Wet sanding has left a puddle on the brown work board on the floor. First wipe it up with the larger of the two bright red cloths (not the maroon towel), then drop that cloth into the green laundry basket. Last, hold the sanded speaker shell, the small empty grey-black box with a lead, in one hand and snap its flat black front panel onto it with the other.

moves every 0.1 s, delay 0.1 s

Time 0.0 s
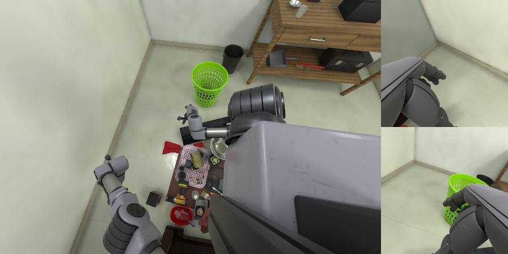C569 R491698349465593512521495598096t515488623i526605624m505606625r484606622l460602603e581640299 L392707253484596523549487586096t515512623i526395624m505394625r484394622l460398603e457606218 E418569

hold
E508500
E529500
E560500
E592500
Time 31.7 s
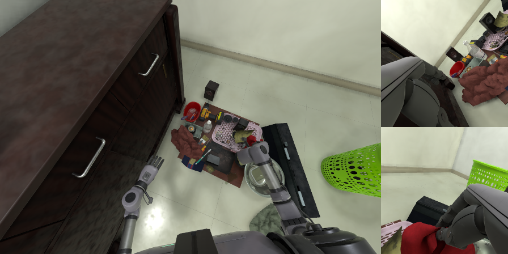C569 R606700299521589540596473509000t514539624i521550626m505549626r489547622l472549609e598642202 L448706262499591542448536423096t515512623i526395624m505394625r484394622l460398603e439639152 E491569

hold
hold
hold
hold
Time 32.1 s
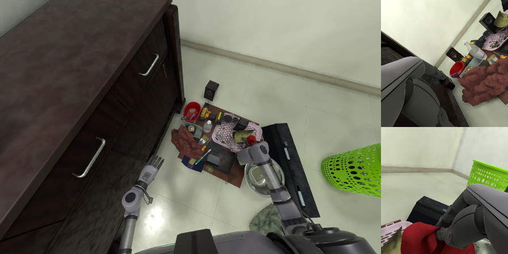C569 R606700299521589540596473509000t514539624i521550626m505549626r489547622l472549609e598642202 L448706262499591542448536423096t515512623i526395624m505394625r484394622l460398603e439639152 E491569

hold
hold
hold
hold
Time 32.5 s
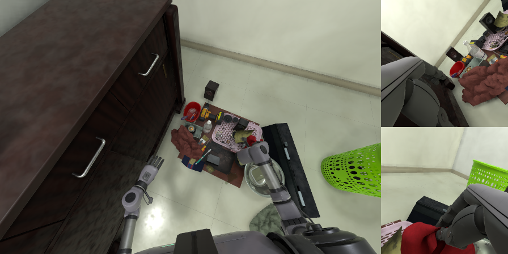C569 R606700299521589540596473509000t514539624i521550626m505549626r489547622l472549609e598642202 L448706262499591542448536423096t515512623i526395624m505394625r484394622l460398603e439639152 E491569

hold
hold
hold
hold
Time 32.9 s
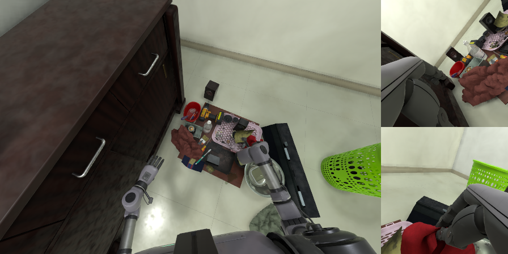C569 R606700299521589540596473509000t514539624i521550626m505549626r489547622l472549609e598642202 L448706262499591542448536423096t515512623i526395624m505394625r484394622l460398603e439639152 E491569

hold
hold
hold
hold
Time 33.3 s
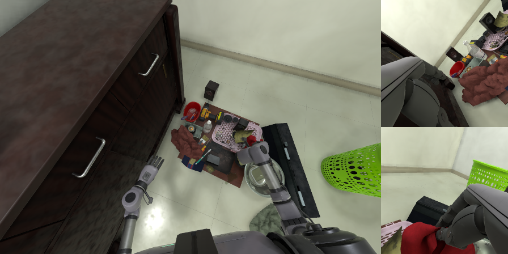C569 R606700299521589540596473509000t514539624i521550626m505549626r489547622l472549609e598642202 L448706262499591542448536423096t515512623i526395624m505394625r484394622l460398603e439639152 E491569

hold
hold
hold
hold
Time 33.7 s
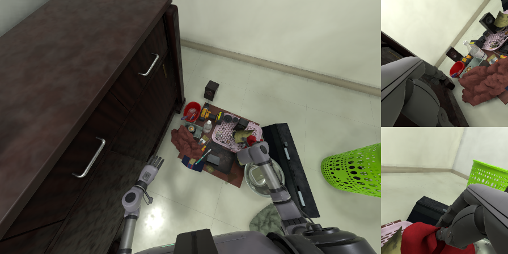C569 R606700299521589540596473509000t514539624i521550626m505549626r489547622l472549609e598642202 L448706262499591542448536423096t515512623i526395624m505394625r484394622l460398603e439639152 E491569

hold
hold
hold
hold
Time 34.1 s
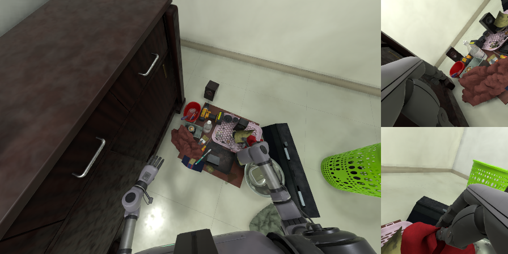C569 R606700299521589540596473509000t514539624i521550626m505549626r489547622l472549609e598642202 L448706262499591542448536423096t515512623i526395624m505394625r484394622l460398603e439639152 E491569

hold
hold
hold
R494507492
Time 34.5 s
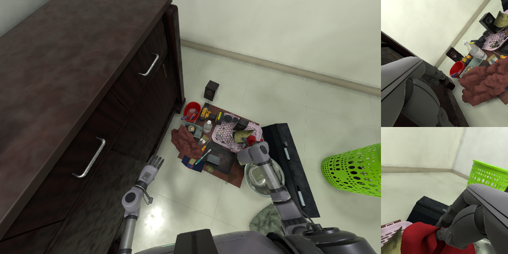C569 R606700299521589540596473509000t514539624i521550626m505549626r489547622l472549609e598642202 L448706262499591542448536423096t515512623i526395624m505394625r484394622l460398603e439639152 E491569

R487515482500500501500
R478523471500500502500
R473529462501501503500
R471532458501501504500
